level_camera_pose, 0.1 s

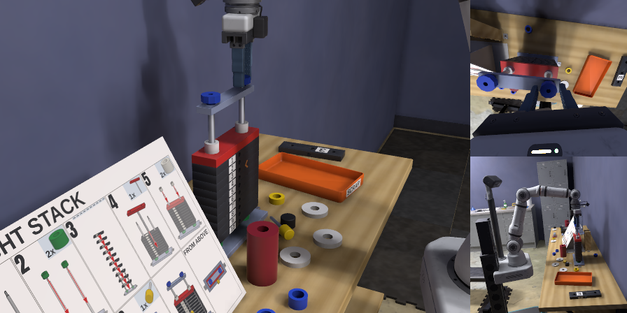R 13 241 963, 0 100 0, 27 0 96, 42. Camera 1378, 0 39 92, 100 0 0
R503560491500600500527500596042

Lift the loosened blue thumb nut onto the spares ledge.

R503560491500600501527499596042
